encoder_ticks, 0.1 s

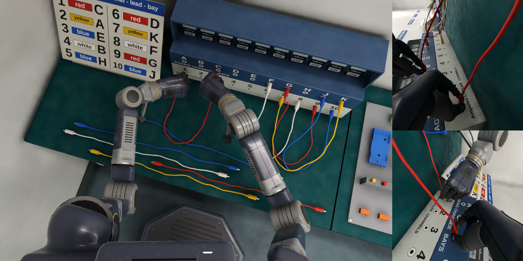R joints 6 37 -47 81 28 -42 -67, 612 77 132, 83 3 -56, -1 100 3, 1, tips 14 35 124, 16 58 126, 7 45 64, -10 43 57, -22 41 51. L joints 19 22 -6 76 59 -63 -133, 620 195 50, 83 -1 -56, -1 100 -3, 1, tips 15 -35 124, 16 -58 126, 7 -45 63, -10 -43 56, -22 -42 51. Torso joints 582. Base. Camera 149 -10 1148, 27 9 -96, 29 -96 -1
2117,2470,1512,2973,2369,1573,1283,1,14,35,124,16,58,126,7,45,64,-10,43,57,-22,41,51,2263,2295,1985,2913,2716,1329,537,1,15,-35,124,16,-58,126,7,-45,63,-10,-43,56,-22,-42,51,582,0,0,2048

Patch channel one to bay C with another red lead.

2117,2471,1512,2971,2370,1574,1283,0,15,44,122,17,50,124,7,45,64,-10,42,57,-21,41,51,2261,2296,1987,2907,2722,1340,532,0,16,-48,120,18,-47,122,7,-45,63,-10,-43,56,-21,-42,51,582,0,0,2048
